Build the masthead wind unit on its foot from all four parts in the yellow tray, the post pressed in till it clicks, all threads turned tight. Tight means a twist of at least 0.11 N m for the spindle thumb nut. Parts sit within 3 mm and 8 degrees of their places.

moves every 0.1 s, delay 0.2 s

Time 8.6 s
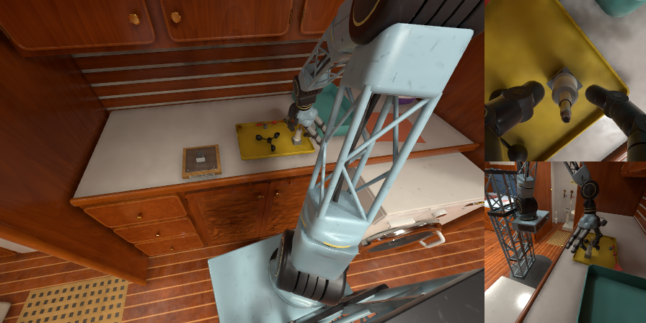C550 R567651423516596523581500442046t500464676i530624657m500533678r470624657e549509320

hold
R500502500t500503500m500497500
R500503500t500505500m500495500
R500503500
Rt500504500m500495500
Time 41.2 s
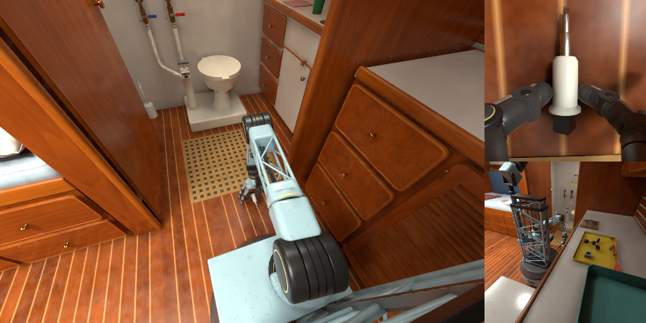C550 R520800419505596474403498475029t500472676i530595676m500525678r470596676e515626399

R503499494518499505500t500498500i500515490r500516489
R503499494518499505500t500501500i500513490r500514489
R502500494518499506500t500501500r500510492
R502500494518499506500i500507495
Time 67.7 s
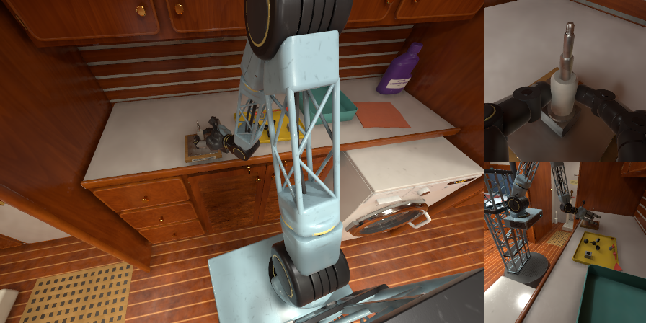C550 R453649414428536560563498577021t500475675i530595676m500519677r470595676e516517334

Re487500493
Re488500493
Re488500493
Re488500493
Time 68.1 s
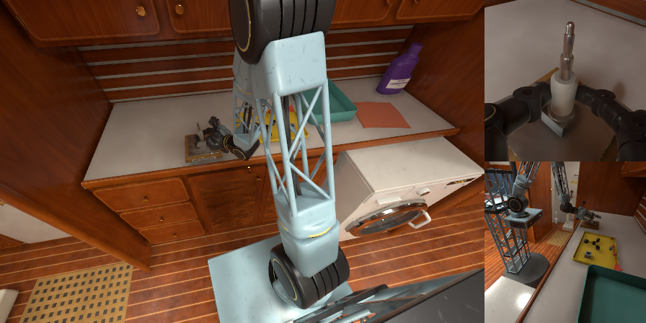C550 R453649414428536560563498577021t500475675i530595676m500519677r470595676e512517332

Re488500494
Re488500494
Rt500520492m500469485e488501494
R500498499t500508498m500487496
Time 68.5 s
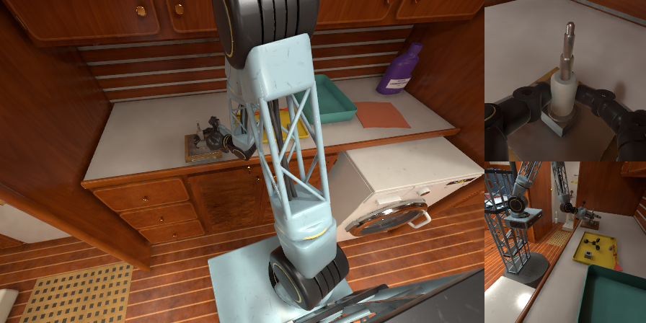C550 R453649414428536560563498577021t500475675i530595676m500519677r470595676e506517330

R500499499t500499500m500500501
Rm500501500
Rt500500499
Rt500500499m500500499
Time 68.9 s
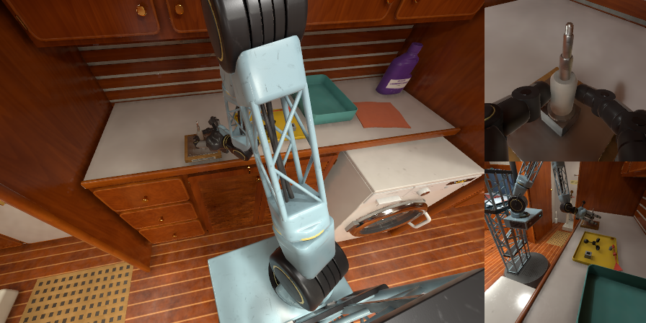C550 R453649414428535560563498577025t500472676i530595676m500520679r470595676e503518329

R502500499t500498499m500502499
R507498494t500494500i500508496m500508499r500509496
R514493489t500493501i500517491m500509500r500517491
R522484485499501499500t500495501i500517490r500517490
R529475485498502497500t500499501i500514490r500516489e529478463
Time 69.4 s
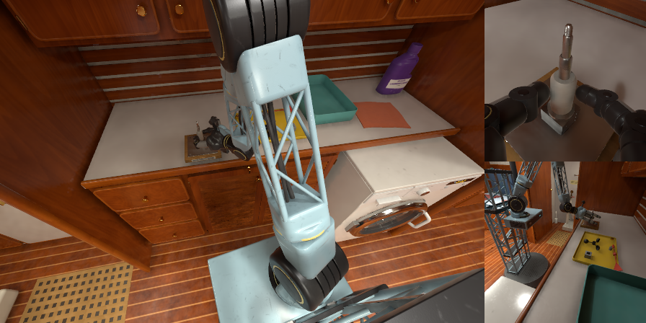C550 R454649413428535560564498577030t500470675i530596676m500523678r470596676e504517328

R533473494496504494500t500501500m500501500r500514489e531476453
R535476506493507490500t500502500i500508494r500511491e534478452
R535483515490510488500t500502500r500507494e532483458
R536488518490511488500i500508494
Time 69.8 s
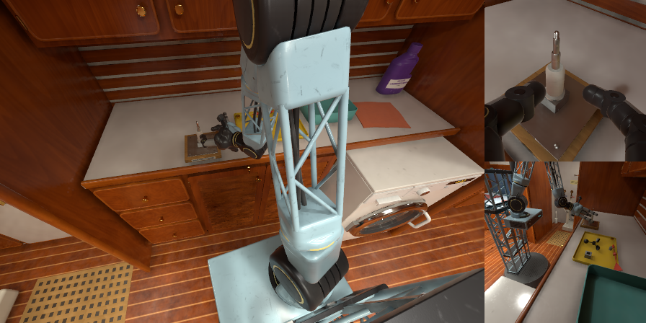C550 R465640408432540561566497575040t500466676i530611668m500530678r470617663e515509315

R535494520489511488500
R535497520489512488500i500505496
R530499517491511490500i500505495
R522501513493508493500i500505495
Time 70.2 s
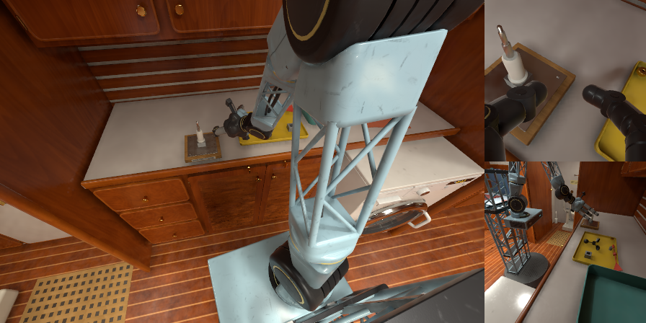C550 R481635415449559563576496565039t500468676i530619662m500530678r470624657e526504301

R518502511493506494500i500505496
R518502510494506495500
R518503510494506495500
R516504509495506496500i500501499e492502506
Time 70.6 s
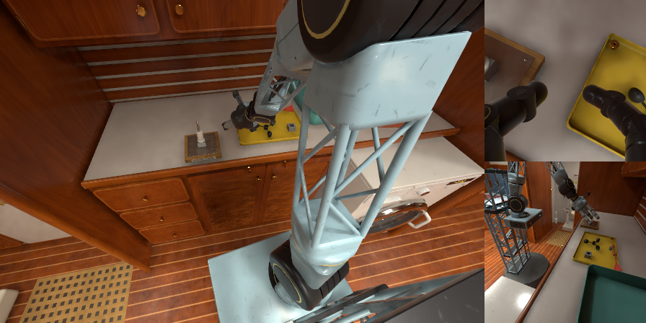C550 R494636422466572560583494555038t500468676i530622659m500530678r470624657e528503300

R512504507496504497500e491502504
Re495501502
R502501500500501499500
R500500500
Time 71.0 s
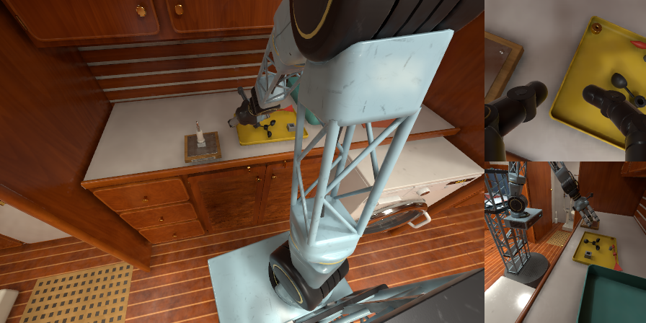C550 R499637425473577558587493550038t500468676i530625657m500530678r470624657e526504302

hold
hold
hold
hold
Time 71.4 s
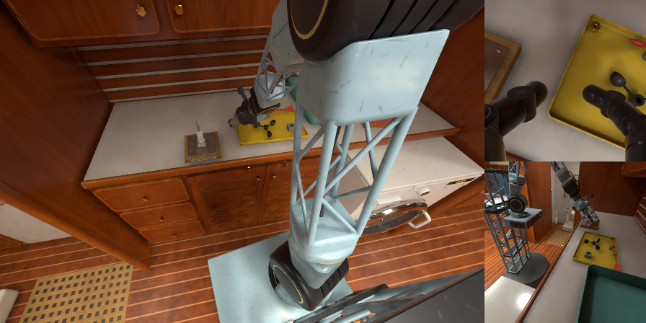C550 R500637425474577558587492549038t500468676i530625657m500530678r470624657e526504302

R501499501
R502498503
R504498506501501499500
R505497509502502499500
R507496511503503499500
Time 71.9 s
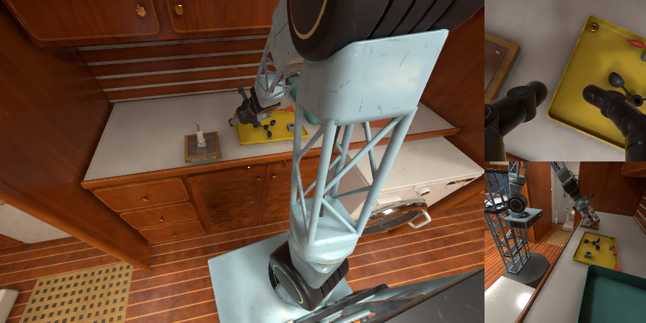C550 R500637427475577559587492548038t500468676i530625657m500530678r470624657e526504303

R509495513503504498500
R511495515504504497500
R513495517504504497500
R515495517503505497500e502502507
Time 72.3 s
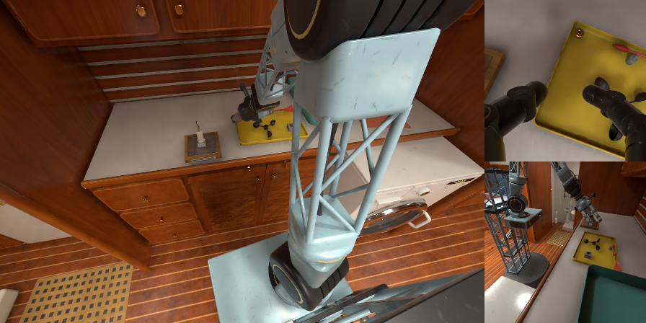C550 R504635432480575563589487544038t500468676i530625657m500530678r470624657e525504304

R516494518503506496500e504501507
R519494517503507495500e502501507
R520495516502507495500r500501500e501502507
R521495516501507496500
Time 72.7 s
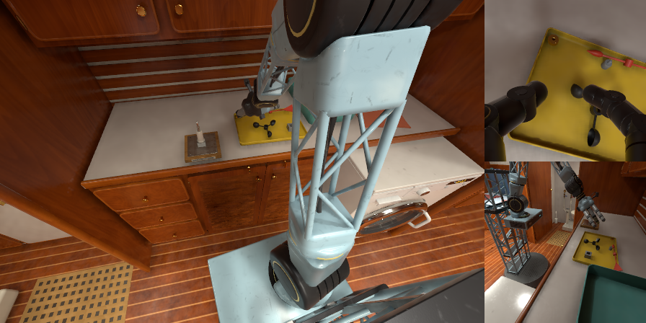C550 R511633440490573568592480535038t500468676i530625657m500530678r470624657e526505308

R523497515500507496500
R523498513499507495500
R523499511498507495500e500503509
R522501508497507496500e498503509
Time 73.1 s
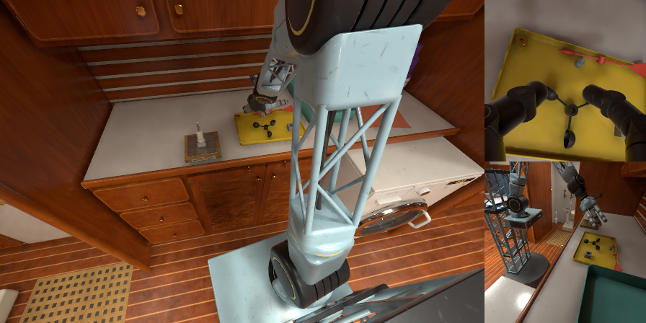C550 R521632446501573568593474526038t500468676i530625657m500530678r470625657e527506312

R519503506496507497500e501503510
R519505504494507497500e503503511
R518506502493506498500e503503511
R514508500493505499500
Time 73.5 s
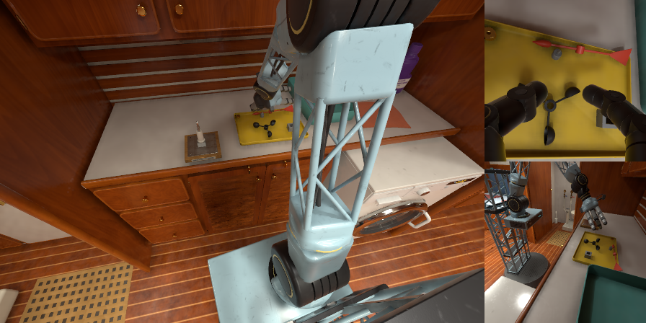C550 R530633449512577563594471518038t500468676i530625657m500530678r470625657e528507316

R512508498493504500500
R510509497492504500500e505504510
R506508496491503501500e504504509
R502508496491502503500e505503509
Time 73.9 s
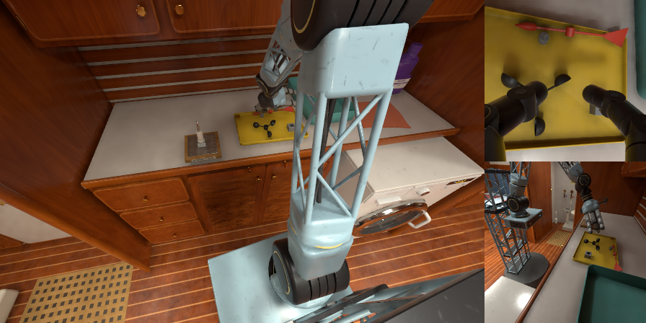C550 R536637448516583554595472515038t500468676i530625657m500530678r470625657e530508319

R502507496492501504500e506503509
R499507495492501504500
R497506495493500504500
R496505496494499505500
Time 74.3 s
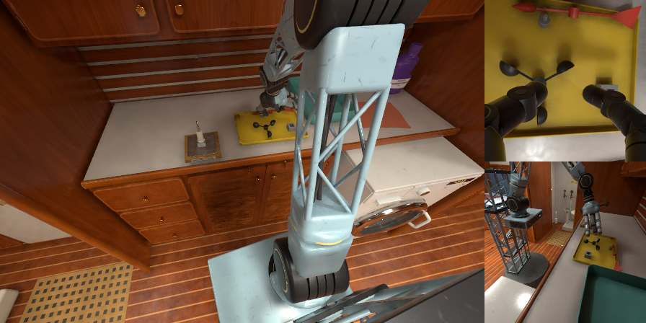C550 R536641446513590542597479515038t500468676i530625657m500530678r470625657e532510324

R496504497494499505500e505502506
R495503498495499505500e502502506
R494502498496499504500
R496502498496500504500
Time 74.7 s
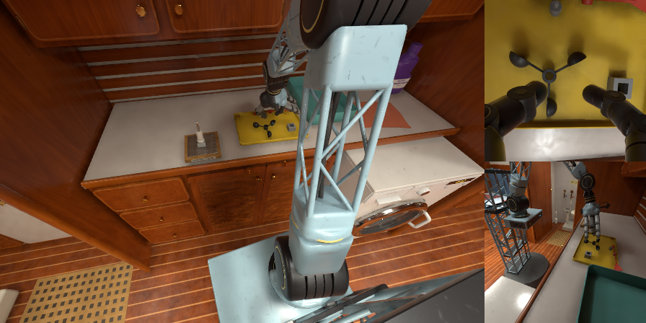C550 R534643444506594534598487518038t500468676i530625657m500530678r470625657e535511326

R497502498497500503500
R497501499498499502500
R498500499499499502500
hold
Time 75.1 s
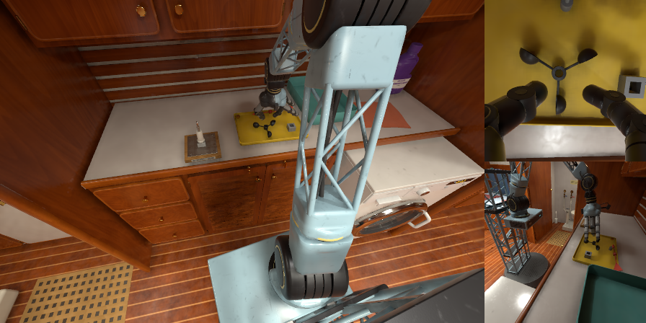C550 R532643443502595530598492519038t500468676i530625657m500530678r470625657e536512327

hold
hold
hold
hold
R499507503t500502500m500498500
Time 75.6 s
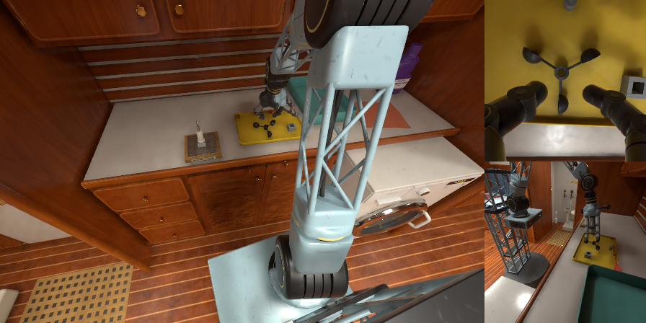C550 R532643443501596530598493519038t500468676i530625657m500530678r470625657e537512328

R498515507499501500500t500505498i500498501m500492498r500498501
R498523509t500501500i500500499m500499500r500499500
R498526507500501500500t500503500i500501500m500497500
R500525504t500509498i500497503m500489497r500497503
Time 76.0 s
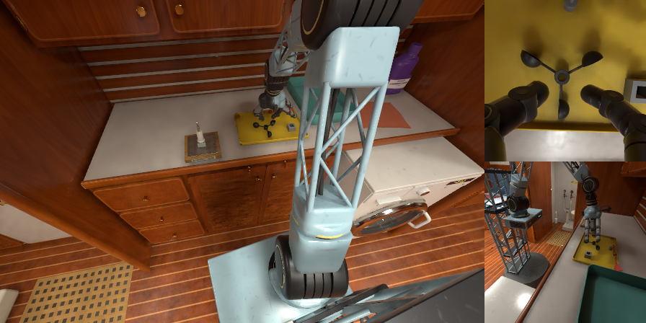C550 R531649445501596528598494519031t500471675i530623658m500525677r470623658e536514333

R500523502t500501500i500501500m500498500r500501500
R500519501t500498500m500504501r500502499
R500515500t500495501
R500508500t500497501
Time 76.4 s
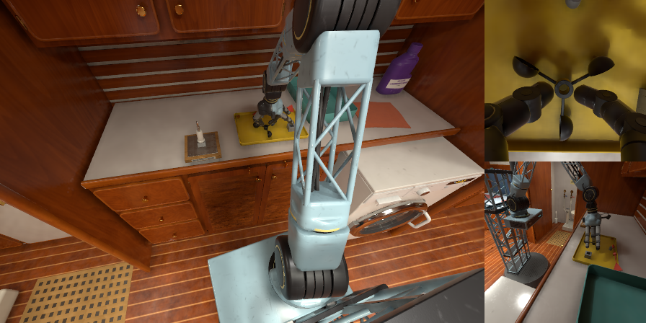C550 R531658447501596529598494518023t500474675i530624658m500521676r470624658e535517338

hold
hold
hold
R500501500t500503500m500497500
R500502500t500505500m500496500
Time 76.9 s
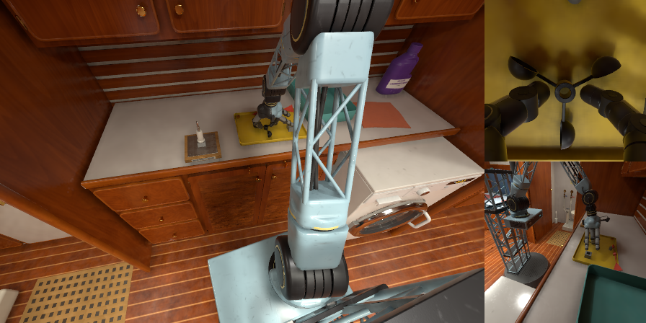C550 R531661447501596529598494518033t500470676i530625657m500527678r470625657e535518341

R500502500m500496500
Rt500505500m500496500
Rt500505500m500496500
Rm500496500
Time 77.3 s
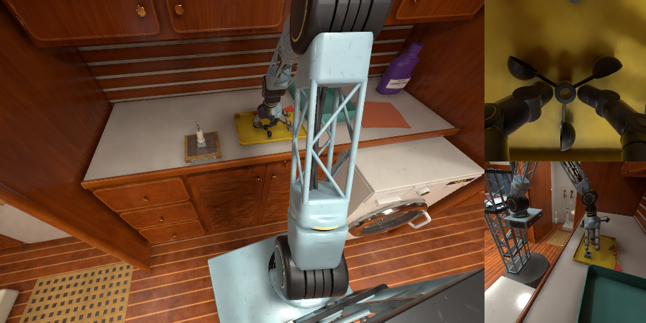C550 R531662447501596529598494518026t500475676i530625657m500523678r470625657e535519341

Rt500503499m500494498r500499501
Rt500510496i500496503m500484494r500496504
R500499500t500516493i500492507m500475489r500492507
R500491500i500492506r500491507
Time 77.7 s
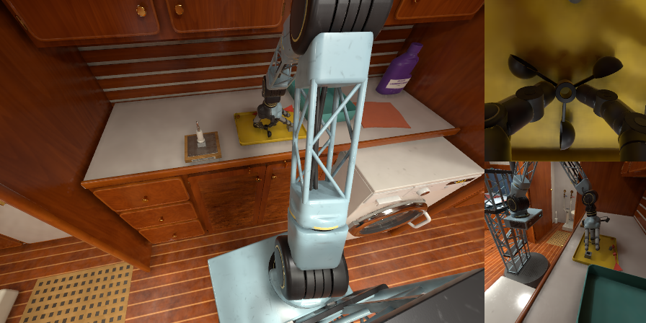C550 R531662447501596529598494518020t500478676i530624658m500521677r470624658e535519341

R500481499t500517493i500492506m500475489r500492507
R498468499i500492506m500474489r500492506
R494459498i500492505r500492505
R483458492t500518493i500492505m500472488r500492505
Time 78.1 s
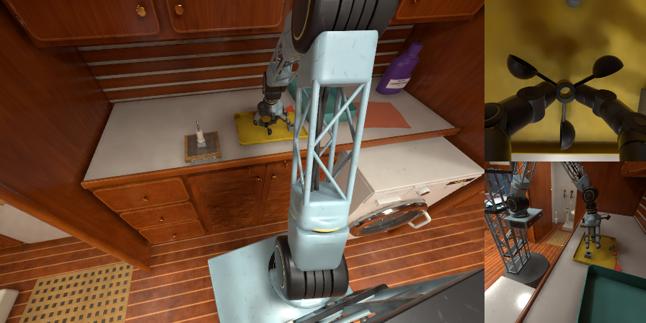C550 R531657446501596529598494518018t500479675i530615665m500520677r470615665e535517339

R471462487t500519492i500492505m500470486r500493504
R462468483499499499500t500522491i500492505m500467484r500492504
R458472482i500492504r500493504
R457474481500499500500r500493503
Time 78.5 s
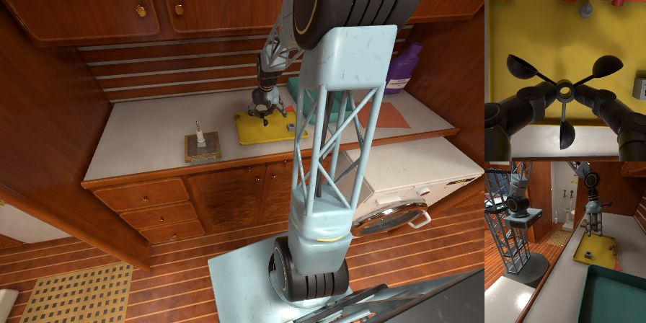C550 R522639443501596529598493518017t500479675i530605671m500519677r470605671e533512327

R456475481t500521491i500496502m500468485r500494503
R456476480499499500500t500520491i500496502m500469485
R456477481499498500500
R455479481
